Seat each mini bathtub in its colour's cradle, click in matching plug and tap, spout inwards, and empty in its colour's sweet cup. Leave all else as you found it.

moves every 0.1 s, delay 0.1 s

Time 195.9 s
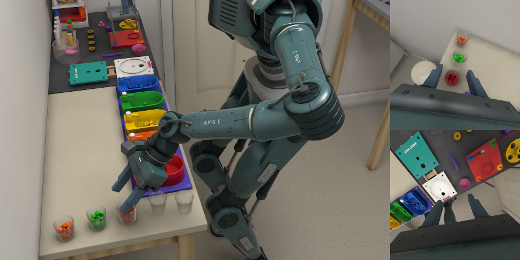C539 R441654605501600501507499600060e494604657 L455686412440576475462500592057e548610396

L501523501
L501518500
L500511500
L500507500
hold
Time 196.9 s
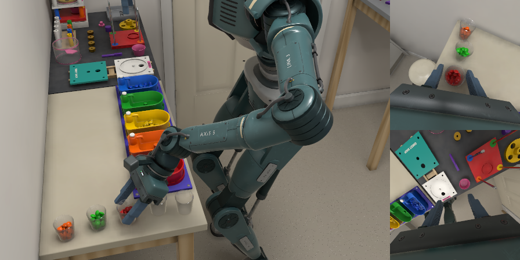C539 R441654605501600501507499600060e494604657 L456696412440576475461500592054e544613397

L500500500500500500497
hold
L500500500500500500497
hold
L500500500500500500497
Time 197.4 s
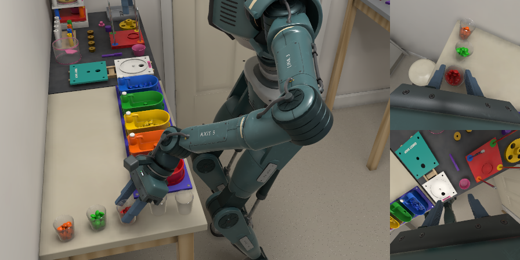C539 R441654605501600501507499600060e494604657 L456696412440576475461500592045e544613397

hold
L500498500500500500497
L500487500
L501474501501499499497
L505468507503495495500
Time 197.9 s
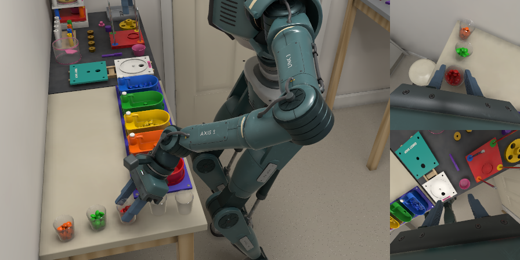C539 R441654605501600501507499600060e494604657 L456693412440576475461500592044e546612396

L511470514505490490500
L515478521506488488500
L517487525507488488500
L518493526508488488500
L518497528509488488500
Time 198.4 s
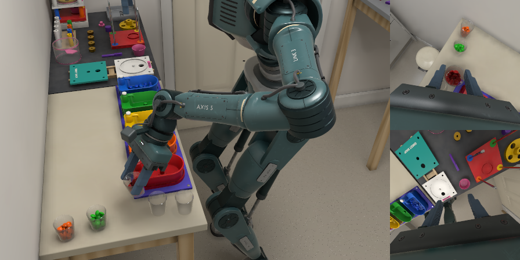C539 R441654605501600501507499600060e494604657 L463681422461588474444500583044e543609397

L518499528509487489500e482496501
L519500529509487489500e483495501
L519501530510488490500
L519502530510488490500
L518502530511488491500
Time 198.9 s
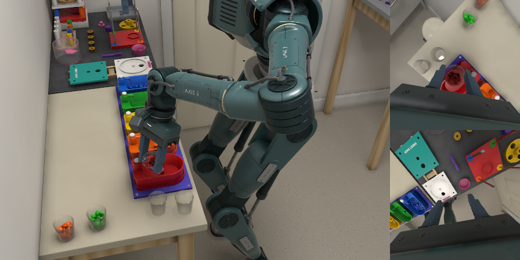C539 R441654605501600501507499600060e494604657 L473680437485598484426500568044e534608398

L517502530511488492500
L517502530511488492500
L516503529512488493500
L513504522510490495500
L509505515507493496500
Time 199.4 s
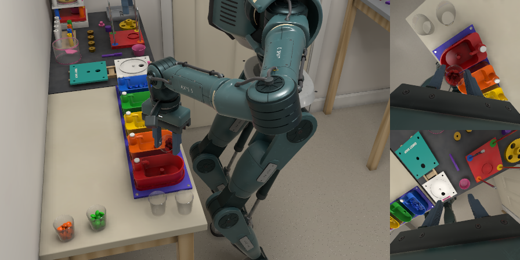C539 R441654605501600501507499600060e494604657 L482681452501600500414500551044e531609398

L504503508
hold
hold
hold
hold
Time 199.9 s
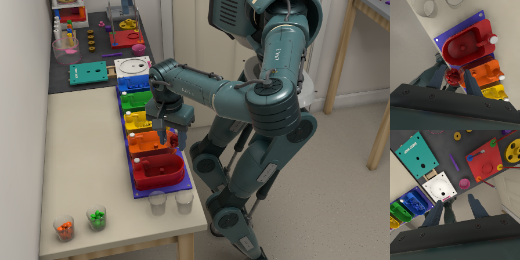C539 R441654605501600501507499600060e494604657 L484682456504600507411501546044e531610398

hold
L500501500504500498500
L500503500509500496500
L499505500512500494500
L499506500514500493500
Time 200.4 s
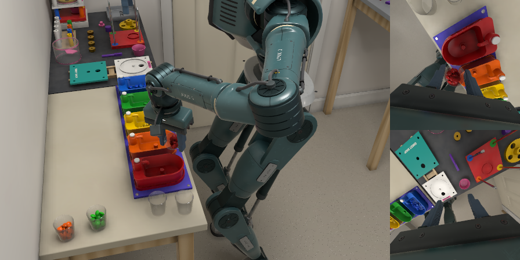C539 R441654605501600501507499600060e494604657 L484684456510598517411501546044e533611398

L500506500516500493500
L500506500516500492500
L500505500516500492500e496502501
L499505500516500492500
L499504499516500493500
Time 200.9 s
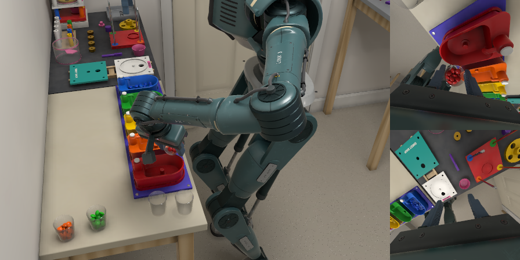C539 R441654605501600501507499600060e494604657 L484686456522588542411501546044e533612398

L500503499515500493500
L500502499514499493500
L499501500514500493500
L499501500513500494500
L500501499512500495500
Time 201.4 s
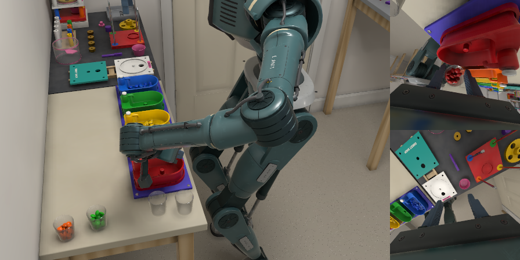C539 R441654605501600501507499600060e494604657 L484688455534567566411500545044e529617399

L500500499510500495500
L500500499510500495500
L500499499510500495500
L500499499510500495500
L499498499510500495500
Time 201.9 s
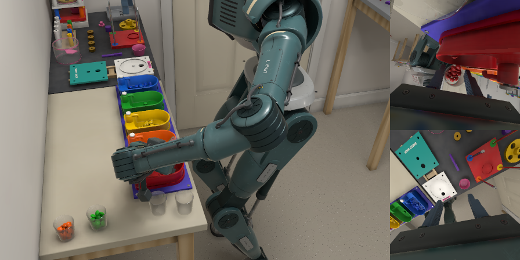C539 R441654605501600501507499600060e494604657 L484688455539552576411500545044e526621401

L499497499510500495500
L500496499510500495500
L500496499510500495500
L499495499510500495500
L499495499509501495500
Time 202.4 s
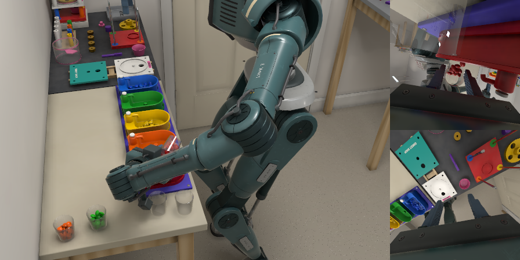C539 R441654605501600501507499600060e494604657 L483686454543532585411501545044e522626403

L500497499508500496500
L500498499506500497500
hold
L500500500501500500500
hold
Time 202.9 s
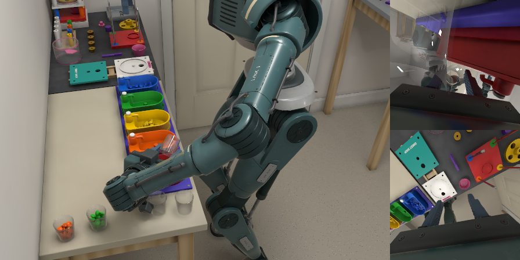C539 R441654605501600501507499600060e494604657 L483684453544521587411501545044e520630406

hold
hold
hold
L500501501496500502500
L501503501491500504500
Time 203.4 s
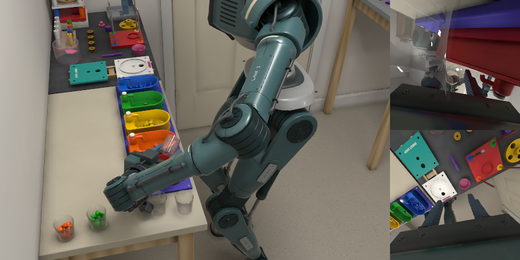C539 R441654605501600501507499600060e494604657 L483685454544521587411501545044e520630406

L501506501487500506500
L501507502484500507500e508484493
L501506502483500508500e510481492
L501504502483500509500
L501503501483500509500
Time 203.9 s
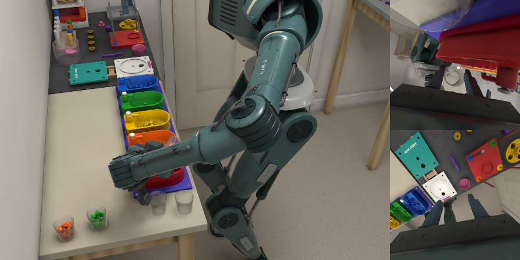C539 R441654605501600501507499600060e494604657 L484688455540549578411501545044e524622402

L500500501483500508500
L500495499483501508500
L499490497484503508500
L496488491484505508500
L493488485485507508500
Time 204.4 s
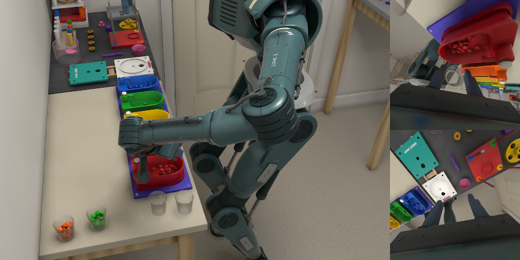C539 R441654605501600501507499600060e494604657 L483685454531576557412500548044e530615399

L491491482486508509500
L491494481486508509500
L490496480485508509500
L489498480486508510500
L489499480487508510500
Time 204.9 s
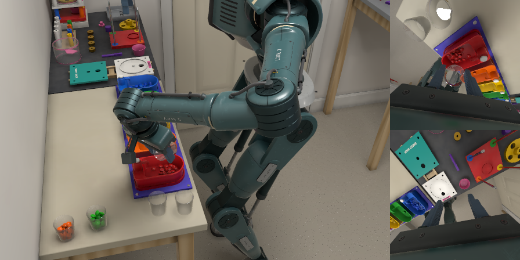C539 R441654605501600501507499600060e494604657 L478681444523593530420500560044e531610398

L489499479487508511500
L488499479487509511500
L487499480487508512500
L487500480487508512500
L488500480488508512500
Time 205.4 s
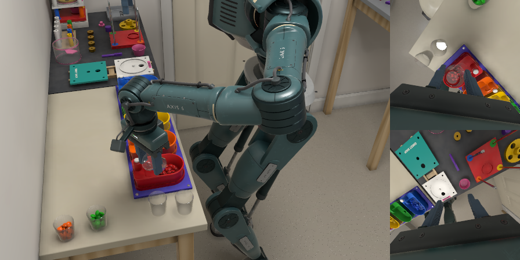C539 R441654605501600501507499600060e494604657 L470681432502600502432500573044e534608398

L487501480489508513500
L487501481489508513500
L487502481489508513500
L487502482490508514500
L487503482490508515500
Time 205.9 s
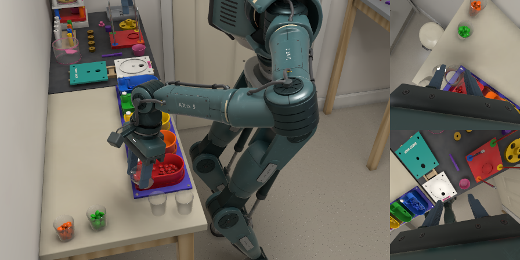C539 R441654605501600501507499600060e494604657 L464682423479597485443500582044e538609397

L487504483491508515500
L488506484491508514500
L488509484491508515500
L489515487492508515500
L491520490493507514500e504504500
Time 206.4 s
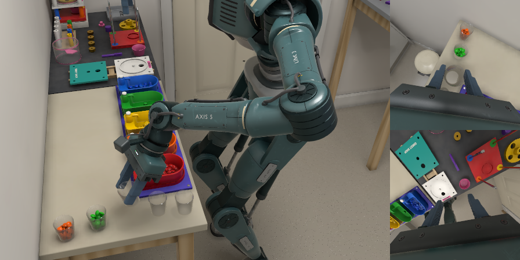C539 R441654605501600501507499600060e494604657 L457685414450583476456500590044e546611396

L496522495496504509500e498503500
L499522499499502504500
L500517500
L500510500
L500504499
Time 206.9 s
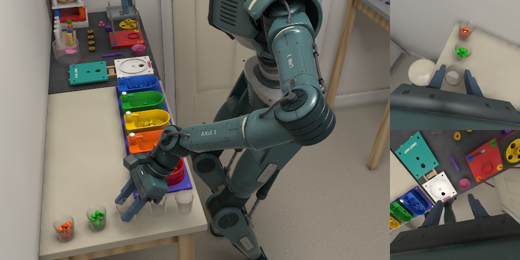C539 R441654605501600501507499600060e494604657 L455696412440576476462499592044e545614397

hold
L500500500
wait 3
L500500500500500500516
hold
hold
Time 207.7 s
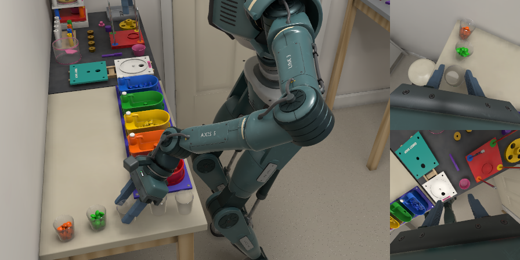C539 R441654605501600501507499600060e494604657 L455696412440576475461499592054e544614397

hold
L500499500
L500490500
L499478500
L487477494498496502500
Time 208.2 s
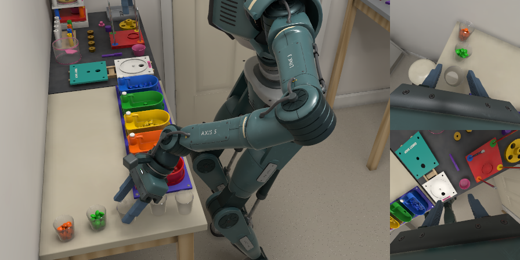C539 R441654605501600501507499600060e494604657 L455693412440576475461499592060e545613397

L470483488497492505500
L458490483496488507500
L454494480495486508497e459508506
L452495480494486509500e454509510
L454496480494486509500e455510513
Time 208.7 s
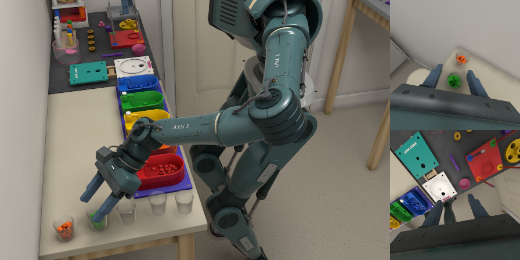C539 R441654605501600501507499600060e494604657 L436686404438567459445500583057e533615398

L464497484495488507500
L474498488496492504500
L486499494497496502500
L494499498
hold
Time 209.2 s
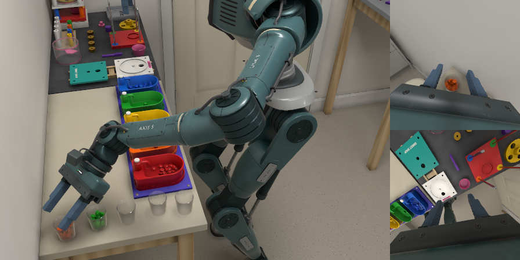C539 R441654605501600501507499600060e494604657 L421685398440558445432501574057e516619404

hold
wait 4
L501512501
L501523503500499500500
L500524503
L499517501
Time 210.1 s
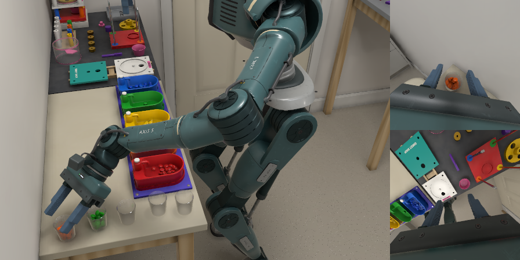C539 R441654605501600501507499600060e494604657 L422690399441558444432501573057e515622405

L500511500
L501507500
L500503500
L500501500
hold
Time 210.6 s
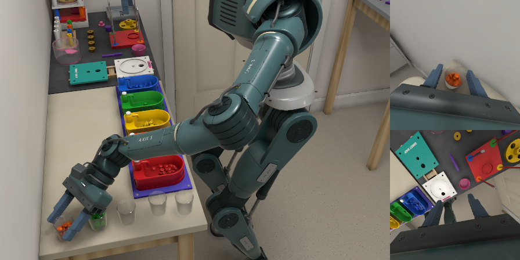C539 R441654605501600501507499600060e494604657 L422696399441558444432501573057e514625407

L500500500500500500497
L500500500e499497500
L500500500500500500497e499497500
Le499498500
L500500500500500500497
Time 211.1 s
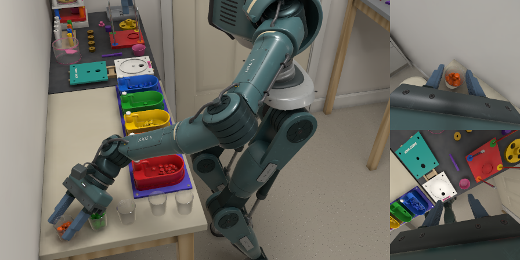C539 R441654605501600501507499600060e494604657 L422696399441558444432501573051e514624407

hold
L500500500500500500497
hold
L500500500500500500497
hold
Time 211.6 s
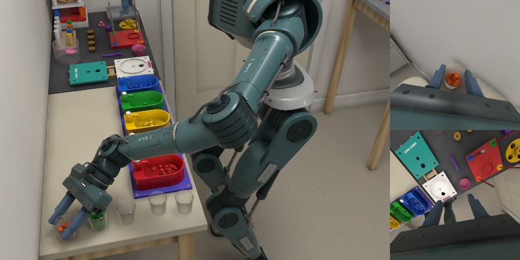C539 R441654605501600501507499600060e494604657 L422696399441558444432501573045e513624407

L500498500500500500497
L500487500
L501474501501500500497
L504462505502500498500
L507455511504500496500e511476491
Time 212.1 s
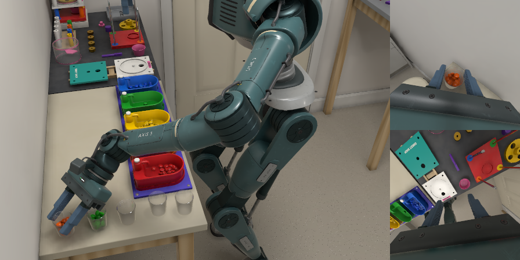C539 R441654605501600501507499600060e494604657 L422691399441558445432500573044e515622405

L515459521506500494500e511475492
L522468531507500492500
L528480539508500491500
L530489543508500491500
L531497545508500491500
